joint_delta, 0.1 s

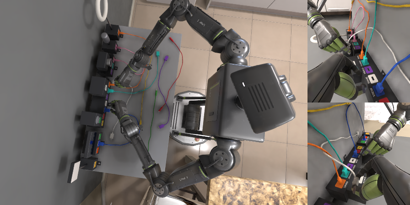R joints 83 42 -110 96 22 -10 -1, 586 -87 109, 79 6 -61, -7 100 1, 7, tips 16 31 124, 16 62 125, 6 44 65, -10 42 57, -22 41 52. L joints 52 37 -70 95 47 -28 -50, 586 59 98, 79 -4 -61, 4 100 -2, 12, tips 15 -27 124, 15 -67 126, 7 -43 72, -10 -40 64, -21 -39 58. Torso joints 444. Base. Camera 340 145 1131, 2 -14 -99, -99 -15 1

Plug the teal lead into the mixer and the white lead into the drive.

R507464508496511470508493t501507498i501493498m500500500r500499500l500500501 L504520497512517504493501t500500500i500500500m500500502r500500502l500500500 B500500500
